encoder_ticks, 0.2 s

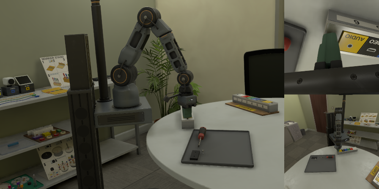R joints 26 23 134 0 22 -39, 350 -138 68, 1 -1 -100, -23 97 -1, 0. Torso joints 464. Base. Camera 11 -1572 483, 8 98 -20, 99 -10 -7
2338,2308,3575,2045,2299,1608,0,464,0,0,2048

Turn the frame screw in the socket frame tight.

2338,2319,3570,2046,2298,1505,0,463,0,0,2048
